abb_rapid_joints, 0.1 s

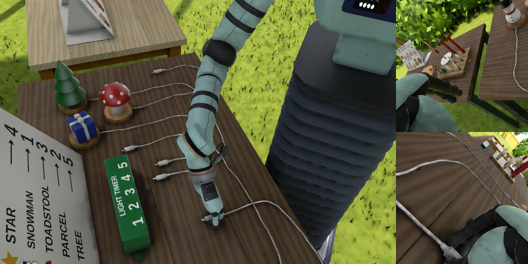R joints 13 25 -17 78 66 -60 -22, 451 -224 13, 1 0 -100, 72 69 1, 10, tips 12 26 105, 20 49 106, 5 49 105. L joints 22 -7 6 136 64 -162 67, 393 210 308, 0 0 -100, -100 0 0, 81, tips 13 10 103, 18 -89 104, 3 -90 105. Torso joints 387. Base. Camera 855 -113 777, -63 -25 -74, -40 92 3
T_ROB_R: MoveAbsJ [13.4,25.0,-17.4,77.7,66.1,-60.3,-22.5], vmax, fine, tool0;
T_ROB_R: g_MoveTo 9.9;
T_ROB_R: Set_thumb [12.5,26.3,104.8];
T_ROB_R: Set_index [20.4,48.7,106.1];
T_ROB_R: Set_middle [5.4,48.9,105.2];
T_ROB_L: MoveAbsJ [21.6,-6.6,5.8,135.8,64.0,-162.0,66.6], vmax, fine, tool0;
T_ROB_L: g_MoveTo 80.6;
T_ROB_L: Set_thumb [12.7,10.3,103.3];
T_ROB_L: Set_index [17.8,-89.0,104.3];
T_ROB_L: Set_middle [3.4,-89.5,105.2];
Set_torso [386.8];
Set_base [0.0,0.0,0.0];

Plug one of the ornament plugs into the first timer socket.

T_ROB_R: MoveAbsJ [13.5,25.0,-17.5,77.3,66.0,-60.3,-22.6], vmax, fine, tool0;
T_ROB_R: g_MoveTo 0.0;
T_ROB_R: Set_thumb [14.4,42.3,99.7];
T_ROB_R: Set_index [18.4,41.7,103.1];
T_ROB_R: Set_middle [4.4,41.9,102.2];
T_ROB_L: MoveAbsJ [21.7,-6.5,5.8,135.7,64.0,-162.0,66.6], vmax, fine, tool0;
